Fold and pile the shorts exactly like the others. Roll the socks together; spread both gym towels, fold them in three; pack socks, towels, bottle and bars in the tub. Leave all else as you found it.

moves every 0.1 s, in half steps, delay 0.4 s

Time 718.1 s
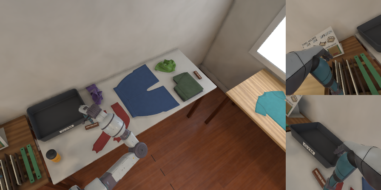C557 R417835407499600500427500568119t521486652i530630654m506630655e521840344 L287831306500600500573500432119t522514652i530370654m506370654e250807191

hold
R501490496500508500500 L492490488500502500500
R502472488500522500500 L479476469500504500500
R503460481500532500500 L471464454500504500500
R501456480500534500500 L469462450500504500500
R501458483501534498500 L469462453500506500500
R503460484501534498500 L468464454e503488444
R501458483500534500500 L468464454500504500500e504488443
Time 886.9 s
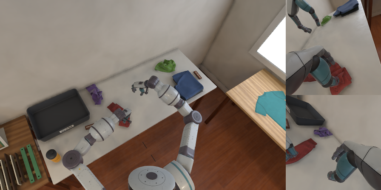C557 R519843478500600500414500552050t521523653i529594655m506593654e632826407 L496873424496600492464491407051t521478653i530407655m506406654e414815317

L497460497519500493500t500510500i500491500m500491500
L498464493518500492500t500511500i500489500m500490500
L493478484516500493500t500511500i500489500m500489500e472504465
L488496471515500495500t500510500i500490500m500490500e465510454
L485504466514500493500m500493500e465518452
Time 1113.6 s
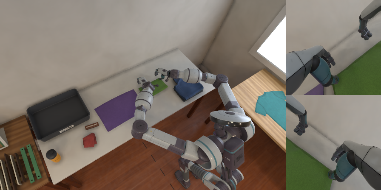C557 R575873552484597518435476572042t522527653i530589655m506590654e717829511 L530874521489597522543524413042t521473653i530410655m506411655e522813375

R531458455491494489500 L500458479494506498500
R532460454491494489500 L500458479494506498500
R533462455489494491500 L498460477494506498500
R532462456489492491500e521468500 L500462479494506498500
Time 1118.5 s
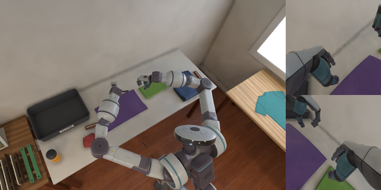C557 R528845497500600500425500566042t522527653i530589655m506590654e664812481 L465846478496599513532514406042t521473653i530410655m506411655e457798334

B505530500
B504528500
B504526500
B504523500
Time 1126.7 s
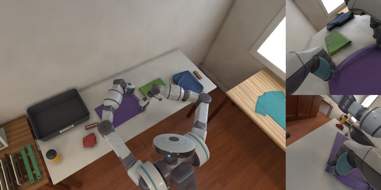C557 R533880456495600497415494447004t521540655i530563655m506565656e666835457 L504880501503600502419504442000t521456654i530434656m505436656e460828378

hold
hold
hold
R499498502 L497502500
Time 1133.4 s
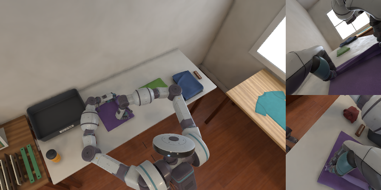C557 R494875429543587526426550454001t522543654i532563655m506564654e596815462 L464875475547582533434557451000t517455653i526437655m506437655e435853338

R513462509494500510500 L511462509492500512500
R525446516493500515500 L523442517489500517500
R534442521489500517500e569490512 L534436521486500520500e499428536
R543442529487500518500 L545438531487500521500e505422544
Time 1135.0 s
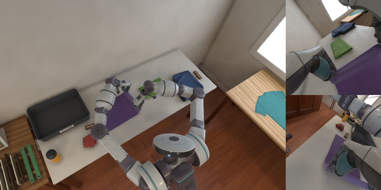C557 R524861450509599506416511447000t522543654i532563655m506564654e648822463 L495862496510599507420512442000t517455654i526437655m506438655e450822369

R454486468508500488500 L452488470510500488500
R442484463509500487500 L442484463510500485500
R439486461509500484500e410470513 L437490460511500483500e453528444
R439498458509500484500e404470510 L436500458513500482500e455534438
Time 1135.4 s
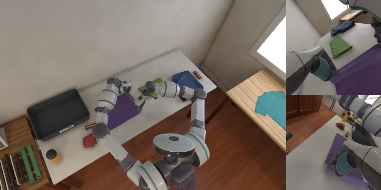C557 R525865451509599506416510447000t522543654i532563655m506564654e652825462 L496865496510599507420513442000t517455654i526437655m506438655e452823371

R437506457510500485500e404476505 L436508458513500482500e460542436
R439518458511500483500e402482501 L437520460513500479500e468554441
R442524461511500483500e402486498 L442528461513502479500e476558445
R448530466511500483500e410490494 L446534465514502480500e482558450
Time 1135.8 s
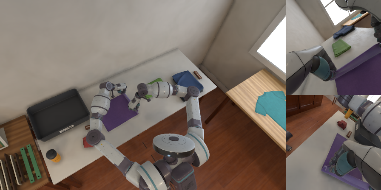C557 R514862443519597511417522448000t522543654i532563655m506564654e636821465 L484863489520597515422525443000t517455654i526437655m506438655e443829360

R454534468510500485500e418494491 L454536468513500482500
R462534473509500487500e430496490 L461534475511500483500
R471532478508500488500 L470534480510500485500
R479528485506500490500 L480532486509500487500
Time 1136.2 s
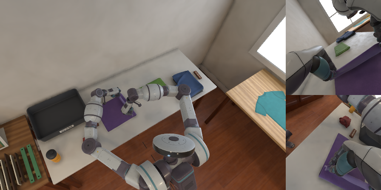C557 R502866435531593519421536450000t522543654i532563655m506564654e616817465 L472867481533591524426541447000t517455654i526437655m506437655e436839348

R485522490506500492500 L485524493508500488500
R494514495504500495500 L491512495
hold
hold
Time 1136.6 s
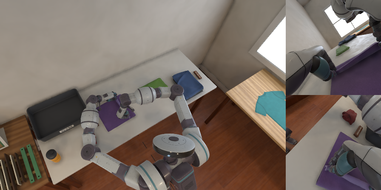C557 R495872431539589524425546453000t522543654i532563655m506564654e600816463 L466873476542585531431552450000t517455654i526437655m506437655e434850340

hold
R503500503i497481492 L494504498
R507498504t501519493i497494497m500501498 L491508495t506483494i503509497m500500498
R509494505496500507500t501495498i501515501m499516500 L496504499494500508500t505507499i504486501m499485500
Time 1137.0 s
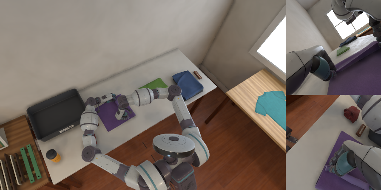C557 R494875429543587526427550454000t522543654i532563655m506564654e595817462 L464876475546582534434557452000t517455654i526437655m506437655e435854338

R508494506491500516500t503480499i503530500m499530500 L502498504489500517500t504523500i503473501m500471500
R509494508489500519500t502475500i502530500m500527501 L509488508487500521500t503528500i501468499m500475500
R510492506487502521500t500481500i501517498 L512490505485500521500t500520500i500478499
R509492505487500521500t500493500i501508499 L509490505485500521500t500512500i500491499m500492500e496448520
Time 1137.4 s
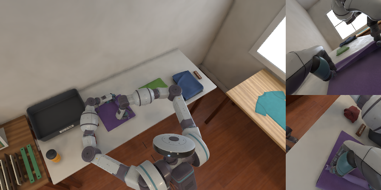C557 R495875430542587526426549454002t519542654i527563655m506566654e596817462 L463877474546582533434557451000t518455653i528436655m506435655e434854338

R508496506487500518500m500501500 L508492506486500520500t500506500m500495500
R508496506487500518500e550518503 L509492508486500520500t500501500
R509496505487500521500t500501500 L510492506486500520500t500498500
R509496505487500521500 L510490506485500521500t500497500
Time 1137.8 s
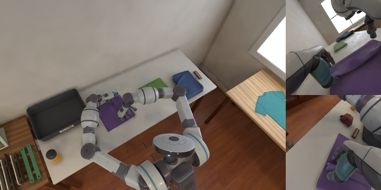C557 R496874431529594518420534451054t522520653i530593655m506595655e606821464 L464875475533591524426541446052t521479653i530404655m506409655e434847341

R509498505489500519500 L510494506485500521500
R508500506489500519500 L509494508486500520500
R508500506487500521500 L509496508486500520500
R508502506486500520500 L510498506485500521500
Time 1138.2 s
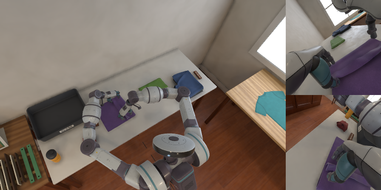C557 R497873432515598510416518448056t522520653i530596654m506596655e617825465 L465874476520597514422525443057t521482653i530404655m506404655e434837345

R510502506486500520500 L512498508486500522500e517458533
R510504506489500519500e546528492 L510498506487500521500e517458533
R510504506489502519500e545526491 L509498508486500520500
R509502505489502519500e543530490 L512498508486500520500
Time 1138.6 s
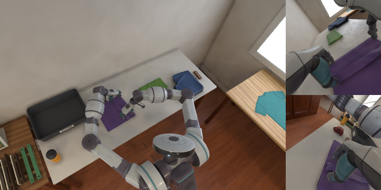C557 R498873432500600501415501447055t522520653i530596654m506596655e627832464 L467874477505600503419506441056t522480653i530404655m506404655e436829351

R509504505487500518500e539532488 L512500508486502520500
R506504505492500512500 L506500505491500513500
hold
L498500499500500500500
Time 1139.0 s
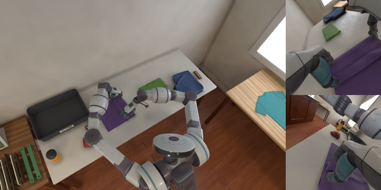C557 R499873433486599492416484448055t522520653i530596654m506596655e637838463 L468873478491599493420488441056t522480653i530404655m506404655e441821358

hold
L500502500
R500506500497500503500 L494506495497500503500
R497510497495500506500 L488508490495500506500
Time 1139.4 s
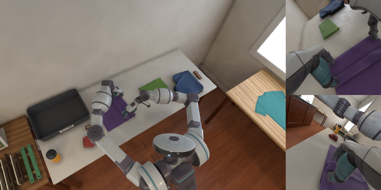C557 R500873434479597488417476449055t522520653i530596654m506596655e642842461 L469873479483598488421479442056t522480653i530404655m506404655e444817363

R492508494495500509500 L483506489494500508500
R484502491495500509500 L481504489495500509500
R478500486495500509500 L478500486496500507500
R473500482496500507500 L475498484495500506500
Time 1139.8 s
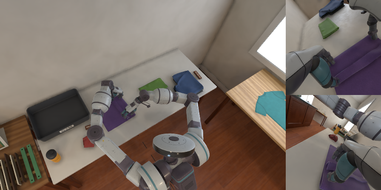C557 R500874433478597486418474449055t522520653i530596654m506596655e642843461 L468874478482597487421478443056t522480653i530404655m506404655e444817363

R472500481 L472498481496500505500
R472500481499500502500 L472496481
R472498481e473498504 L472496481e484494481
R470498480e472496505 L472498481e486494483
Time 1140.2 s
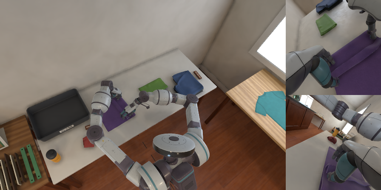C557 R496875431472595483420467450055t522520653i530596654m506596655e642847460 L464875475477596483423471444056t522480653i530404655m506404655e444816363

R472498481e471498504 L470498480e486496480
R472498481e469500502 L470500480
R470498480e469498502 L472498481
R470498480e469498502 L472498481
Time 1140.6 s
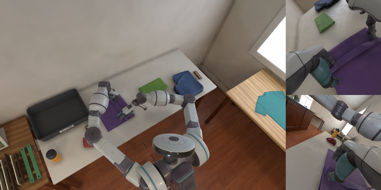C557 R489874427471594482420466451055t522520653i530596654m506596655e636848461 L458874471475595482423469444056t522480653i530404655m506404655e441815359

R470496480e472498502 L472496481
R472494481e469496502 L469494481
R467488480503500497500 L467490480503500497500
R464484477506500490500 L464484477504500493500
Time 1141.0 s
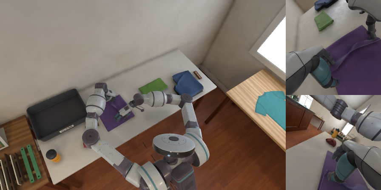C557 R483874423471594482420466451055t522520653i530596654m506596655e630848461 L451874467475595482423469444056t522480653i530404655m506404655e438815355

R461476475510500485500 L460474473506500490500
R462468473511500483500 L463470476509500487500
R477476483508500488500 L477478483
R491492495 L492492494503500497500
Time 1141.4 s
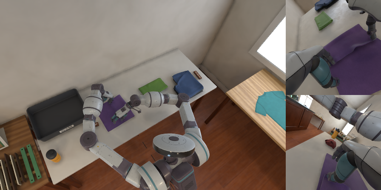C557 R477872418473595483419468450055t522520653i530596654m506596655e622846462 L445872463476596483422471444056t522480653i530404655m506404655e435815350

hold
hold
hold
hold
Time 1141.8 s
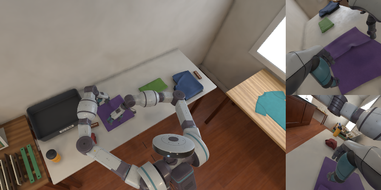C557 R471868414483598489417480448055t522520653i530596654m506596655e609838463 L439867458483598488421479443056t522480653i530404655m506404655e431816343

hold
R498500499 L500500500
hold
hold
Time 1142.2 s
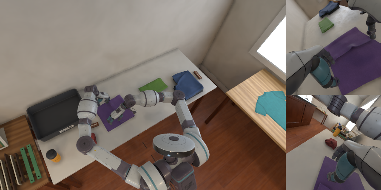C557 R471868414483598489417480449055t522520653i530596654m506596655e609838463 L439867459483598488421479443056t522480653i530404655m506404655e431816343

hold
R492504494503500497500t500503500i500497500m500496500 L492506494504500493500t500497500i500504500m500504500e493504486
R486508488506500492500t500505500i500495500m500495500 L486512485508500488500t500495500i500505500m500505500
R480512483506500490500m500495500e463476497 L479516482510500485500i500505500m500505500
R480512483506500490500t500504500i500496500m500496500 L479516482510500485500t500496500i500505500m500504500
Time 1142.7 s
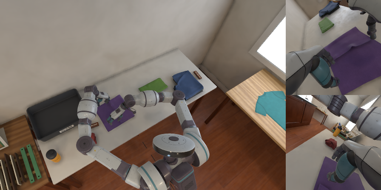C557 R471868414483598489417480448055t522520653i530596654m506596655e609838463 L439867458483598488421479443056t522480653i530404655m506404655e430816343

R480512486506500490500t500499500i500500501m499500500 L482514484510500485500t500497500
R483510486506500490500t500505500i500497500m500498500 L485516484510500485500t500499500i500502500
R483512486506500490500t499500500i500499500m500499500 L485516484510500485500t500493499i500505499m500503499
R482510487508500491500t500501500i500497500 L483516483510500485500t500498500i500500499m500501500
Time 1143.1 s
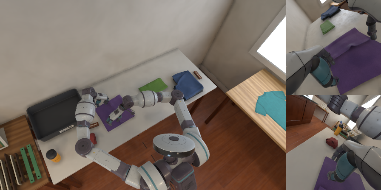C557 R468869412487599492416485448047t522524653i530592654m506591654e604835462 L437869456490599493419488442047t522476653i530409655m506409655e428818338

R486514488505500494500t500507499i500494499m500497499 L485514487t500497500i500502500m500501500
R489516491t500501500i500499500m500499500 L491516492t500502501i500497501m500499501
R494516495 L494516495m500499500
R494514498m500501500 L494516495
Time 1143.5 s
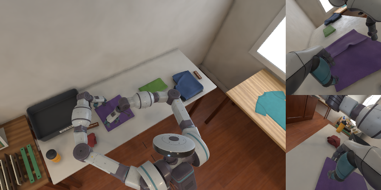C557 R465872409495600496415494447041t522527653i530589655m506589654e596832461 L434872453501600500419501442040t522473653i530413654m506412654e426825332

R494510498500500500500m500501500 L494510498
hold
hold
hold
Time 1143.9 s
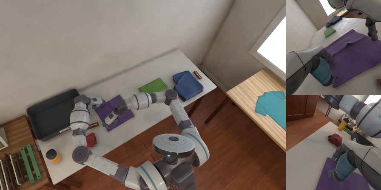C557 R463875407498600499415497447038t522529653i530587655m506587654e591832460 L432875451505600503419506442040t522472653i530412655m506412655e425828329

hold
hold
R502500501
L502500501
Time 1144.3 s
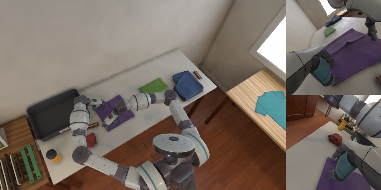C557 R462876407498600499415498447040t521528653i530588655m506588654e591832459 L431877451505600503419506442041t522473654i530412655m506412654e425829329

R502500501
hold
hold
hold
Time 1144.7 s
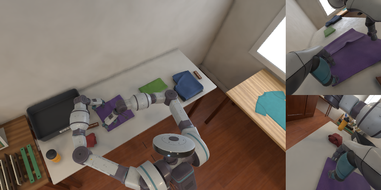C557 R462876407498600499415497447040t521528653i530588655m506588654e591832460 L431877451505600503419505442041t522473654i530412655m506412654e425829329

R500506500 L500508500
R500512500 L500514500
R500514500 L500514500
R500510500 L500508500
R500508500e502496501 L500506500e498496496
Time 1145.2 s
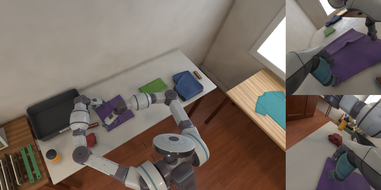C557 R462876407498600499415497447040t521528653i530588655m506588654e591833460 L431877451505600503419505442041t522473654i530412655m506412654e425829329

R500506500 L500506500
R502506501 L500508500
R500506500 L500510500t500500499
R500506500 L500510500
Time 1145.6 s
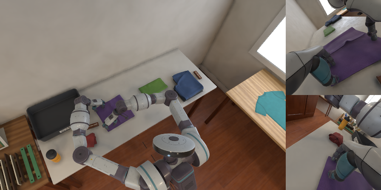C557 R462879407498600499415497447040t521528653i530588655m506588654e591834459 L431879451505600503419505442041t522473654i530412655m506412654e425830329

hold
L499508502501500498500
hold
Rt500501500i500498500m500499500 Li500503500m500502500
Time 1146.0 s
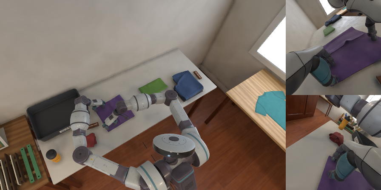C557 R462880407498600499415497447040t521528653i530588655m506588654e591833460 L431880451504600503419505442040t521472653i530412655m506412654e425829329

R500504503t500505500i500495500m500495500 L502508501t500497501i500506500m500505500
Ri500495500 L503508503i500506500
R503504503i500495500m500495500 L505508504i500506500m500505500
R505504504t500504500i500495500m500495500 L506510505t500494500i500506500m500505500
R506504505t500504500i500495500m500495500 L506510505i500506500m500505500
R506504505t501504500i500494500m500495500 L506510505t500493500i500507500m500505500
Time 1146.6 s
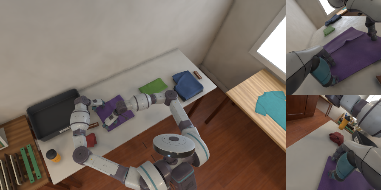C557 R462880407498600499415498447037t521529653i530586655m506587654e591834460 L431880451504600503419505442038t521473653i530414655m506414654e425829329

R506504505t501504500i500494500m500495500 L505510507t500493500i500507500m500505500
R506504505t500504500i500494500m500495500 L505510507t501493500i500507500m500505500
R505504504t500503500i500494500m500495500 L506510505t500492499i500507499m500505500
R505504504t500503500i500494499m500495500 L506510505t500492499i500507499m500505500
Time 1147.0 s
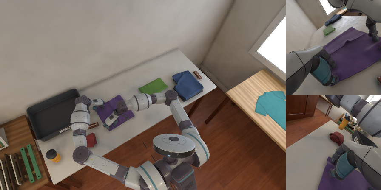C557 R463880408498600499415498447025t521534653i530579655m506580654e592834460 L432880452504600503419505442029t521470654i530422655m506420654e425829329

R505504504t500503500i500493499m500495500 L506510505t500499500i500507500m500505500
R506504505t500503500i500494500m500495500 L506510505m500505500
R506504505t500503500m500495500 L506510505t500502500i500506499m500505500
R505504504t500503501i500494500m500495500 L506510505m500505500
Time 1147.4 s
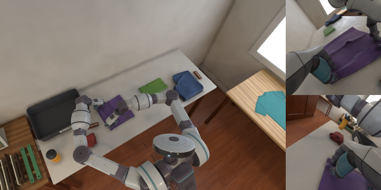C557 R464880409498600499415497447013t521540653i530572655m506574654e594834460 L433880452504600503419505442016t521464654i530430655m506426655e425829330

R503504503t500504500i500494499m500494500 Lm500506500
Rt500506500m500494500 Lm500506500
Rt500504499i500496499m500497499 Lt501492499i500504499m500502499
Rt501514496i499490496m500495497 Lt502481496i499510496m500504497
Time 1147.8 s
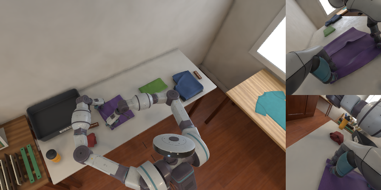C557 R466880409497600499415497447004t521543653i530567655m506568655e595834461 L434880453504600503419505442008t521463654i530437655m506432655e425830331

Rt502524492i499483493m501491495 Lt503472491i499516493m501506495
Rt503531488i498479491m501489494 Lt503471490i499517492m501507496
hold
hold
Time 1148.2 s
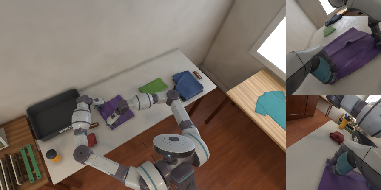C557 R466880409497600499415497447002t521543654i530565656m506565656e595834461 L435880454504600503419505442005t521464653i530439654m506438655e426830331

hold
hold
R500496500 L500500503
R502488501 L500492503
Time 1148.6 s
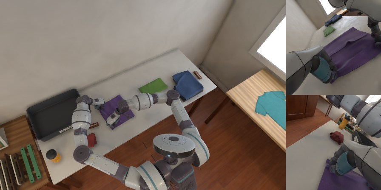C557 R466880410498600499415497447000t522544654i533562655m505563655e595834461 L435880453504600503419505442000t519458652i528439654m507440653e426830331

R504480501 L502482504
R507474504 L508472506
R510466506 L512466508e500478506
R513466509 L513466509
R510478506 L509478508
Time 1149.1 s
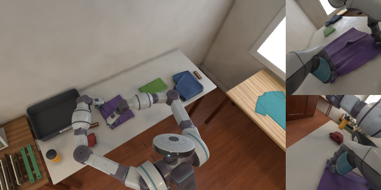C557 R466879410498600499415497447000t522545654i534562655m505563654e595833461 L435879454505600503419506442000t518458652i526438654m507440653e426830331

hold
hold
hold
hold
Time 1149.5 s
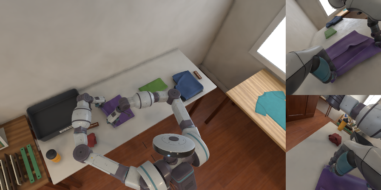C557 R468872411497600499415497447000t522545654i534562655m505563654e597831462 L437873455505600503419506442000t518458652i526438654m507440653e426826332

hold
R506488502496500505500e516498503 L505488504496500505500
R510478506494500510500e527502505 L508478509494500510500
R517474511492500512500 L515472513492500512500
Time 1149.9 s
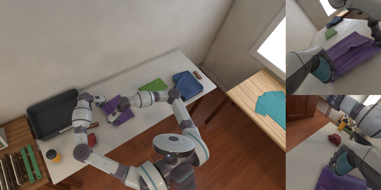C557 R468871412498600499415497447000t522545654i534562655m505563654e598830462 L437872455505600503419506442000t518458652i526438654m507440653e426826332

R522478514492500512500 L520476514492500512500
R523482517492500512500 L523480519492500512500
R526486519491500513500 L526484522491500513500
R530490520491500513500 L530486523491500513500t506475491
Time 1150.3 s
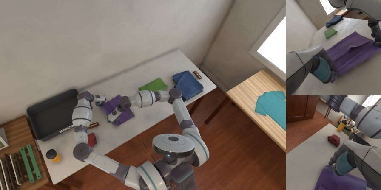C557 R469869412494600497415493447000t522545654i534562655m505563654e600830462 L438870456502600501419502442000t518458652i526438654m507440653e426823334

R533490523492500512500 L535488524492500512500
R536494523491500511500e557518501 L535490527492500512500e524474539
R536498526492500512500 L535498527491500511500e526474543
R538502527492500512500 L536500528492500512500
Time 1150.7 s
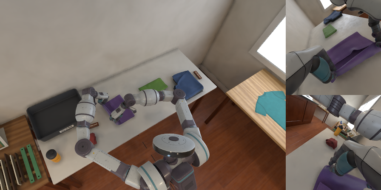C557 R473865415485598491416483448000t522545654i534562655m505563654e610834463 L442865459493600495419491442000t518458652i526438654m507440653e429818340

R538504527491500511500 L539504528492500512500
R538508527491500511500 L538506530492500512500
R538512527492500512500 L536508528492500512500
R536516526492500512500 L535512527491500513500
